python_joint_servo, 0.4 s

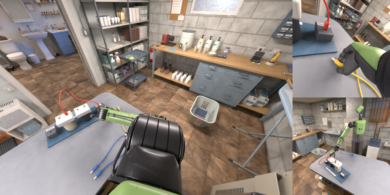R joints 3 35 93 -85 82, 450 -472 15, 8 2 -100, 18 -98 -1, 24, tips 15 27 124, 24 67 125, 6 66 125, -10 40 66. Torso joints 817. Base. Head -77 44. Camera 68 -80 696, 16 -70 -69, -98 -22 0
arm.servo_j([0.060, 0.618, 1.615, -1.491, 1.439])
arm.gripper.move(0.024)
arm.move_thumb(0.015, 0.027, 0.124)
arm.move_index(0.024, 0.067, 0.125)
arm.move_middle(0.006, 0.066, 0.125)
arm.move_ring(-0.010, 0.040, 0.066)
torso.move(0.817)
base.move(0.000, 0.000, 0.000)
head.move(-1.352, 0.768)

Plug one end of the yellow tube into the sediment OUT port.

arm.servo_j([0.061, 0.615, 1.611, -1.490, 1.438])
arm.gripper.move(0.011)
arm.move_thumb(0.015, 0.033, 0.125)
arm.move_index(0.024, 0.057, 0.126)
arm.move_middle(0.006, 0.059, 0.126)
